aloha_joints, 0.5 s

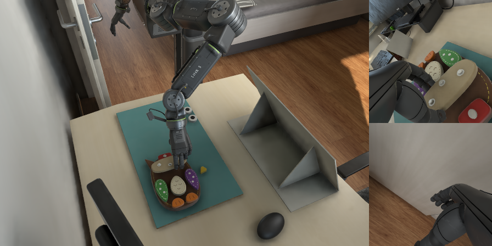R joints 82 128 -132 131 50 -31 19, 160 -427 688, -28 2 -96, 96 -1 -28, 81, tips 13 -10 103, 18 89 104, 3 90 105, -11 90 102, -24 88 86. L joints 49 123 -88 108 54 -45 96, 202 679 818, 0 0 -100, -15 -99 0, 40, tips 12 -13 104, 20 -67 106, 5 -64 105, -8 -35 51, -18 -33 46. Torso joints 613. Base. Camera 371 1176 1571, -25 -63 -74, -93 36 0
[0.864, 2.148, -1.542, 1.893, 0.937, -0.791, 1.681, 0.50, 0.012, -0.013, 0.104, 0.020, -0.067, 0.106, 0.005, -0.064, 0.105, -0.008, -0.035, 0.051, -0.018, -0.033, 0.046, 1.425, 2.229, -2.303, 2.279, 0.881, -0.540, 0.328, 1.00, 0.013, -0.010, 0.103, 0.018, 0.089, 0.104, 0.003, 0.090, 0.105, -0.011, 0.090, 0.102, -0.024, 0.088, 0.086, 0.613, 0.000, 0.000, 0.000]

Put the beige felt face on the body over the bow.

[0.873, 2.098, -1.604, 1.871, 0.862, -0.779, 1.759, 0.35, 0.012, -0.023, 0.103, 0.019, -0.061, 0.105, 0.005, -0.059, 0.104, -0.008, -0.035, 0.048, -0.018, -0.034, 0.044, 1.424, 2.229, -2.303, 2.279, 0.882, -0.540, 0.328, 1.00, 0.013, -0.010, 0.103, 0.018, 0.089, 0.104, 0.003, 0.090, 0.105, -0.011, 0.090, 0.102, -0.024, 0.088, 0.086, 0.613, 0.000, 0.000, 0.000]
